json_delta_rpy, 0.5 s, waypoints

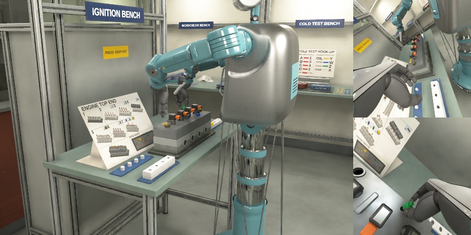R 424 -90 180, -33 4 -94, 94 -1 -33, 6, tips 16 32 124, 15 61 125, 6 45 63. L 270 397 265, 0 0 -100, -50 87 0, 32, tips 16 -23 124, 24 -70 125, 6 -70 125. Base. Camera -383 1492 572, 46 -85 -25, -88 -47 0

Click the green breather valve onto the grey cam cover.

{"right": {"position": {"x": 1.9, "y": -0.2, "z": -12.7}, "rotation": {"roll": 0.3, "pitch": -0.8, "yaw": 0.0}, "grip": 0.00, "thumb": {"thumb_x": 1.6, "thumb_y": 14.4, "thumb_z": -4.7}, "index": {"index_x": 2.1, "index_y": -14.0, "index_z": -4.9}, "middle": {"middle_x": -0.1, "middle_y": 0.0, "middle_z": 0.8}}, "left": {"position": {"x": 0.1, "y": 0.1, "z": 0.0}, "thumb": {"thumb_x": 0.1, "thumb_y": -0.1, "thumb_z": 0.0}, "index": {"index_x": 0.0, "index_y": -0.1, "index_z": 0.0}, "middle": {"middle_x": 0.2, "middle_y": -0.5, "middle_z": -0.4}}}
